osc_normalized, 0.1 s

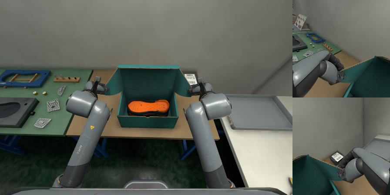R 529 -215 263, 61 45 -66, 54 -84 -7, 0, tips 16 38 123, 24 51 123, 6 51 125, -13 51 121. L 537 198 259, 58 -47 -67, -58 -81 7, 0, tips 17 -38 123, 24 -51 123, 6 -52 125, -13 -52 120. Base. Head 0 52. Camera 125 0 711, 62 0 -79, 0 -100 0

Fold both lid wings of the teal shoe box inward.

[-0.018, 0.060, 0.001, 0.049, 0.013, -0.088, 0.99, 0.000, 0.000, 0.000, 0.000, 0.000, 0.000, 0.000, 0.000, 0.000, 0.000, 0.000, 0.000, -0.024, -0.059, 0.000, -0.050, 0.021, 0.080, 1.00, 0.000, 0.000, 0.000, 0.000, 0.000, 0.000, 0.000, 0.000, 0.000, 0.000, 0.000, 0.000, 0.000, 0.000, 0.000, 0.000, 0.000]
